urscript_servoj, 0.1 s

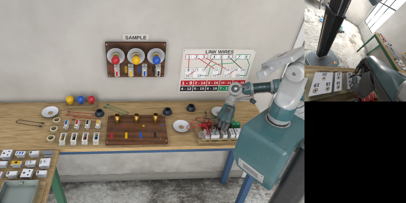R joints 62 75 -83 114 -64 68 92, 342 -210 917, -1 4 -100, -41 91 5, 1, tips 17 35 106, 18 59 108, 6 43 74, -10 40 66, -21 39 59. Torso joints 747. Base. Camera -187 760 1916, 59 -51 -63, -63 -78 3
servoj([1.0788, 1.3152, -1.4513, 1.9956, -1.1173, 1.1782, 1.6060])
rq_move(252)
set_thumb([0.017, 0.035, 0.106])
set_index([0.018, 0.059, 0.108])
set_middle([0.006, 0.043, 0.074])
set_ring([-0.010, 0.040, 0.066])
set_little([-0.021, 0.039, 0.059])
set_torso([0.747])
set_base([0.000, 0.000, 0.0000])

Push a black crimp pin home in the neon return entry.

servoj([1.0787, 1.3163, -1.4510, 1.9951, -1.1164, 1.1785, 1.6046])
rq_move(255)
set_thumb([0.017, 0.037, 0.106])
set_index([0.018, 0.056, 0.108])
set_base([0.000, 0.000, -0.0001])
